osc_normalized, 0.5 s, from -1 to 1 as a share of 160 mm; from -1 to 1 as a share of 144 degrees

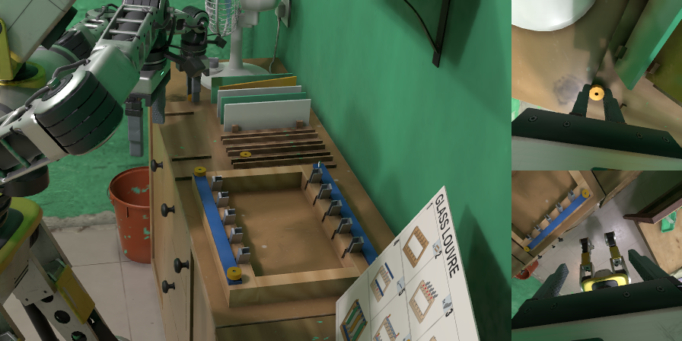R 278 -24 326, 0 0 -100, 0 -100 0, 110. L 158 757 33, 0 0 -100, 57 -82 0, 25. Base. Camera 638 -1161 941, -13 86 -50, 98 18 5

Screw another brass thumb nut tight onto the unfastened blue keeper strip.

[0.000, 0.000, 0.000, 0.000, 0.000, 0.000, -1.00, 0.004, 0.000, 0.639, 0.000, 0.000, 0.000, 0.99, 0.000, 0.000, 0.000]
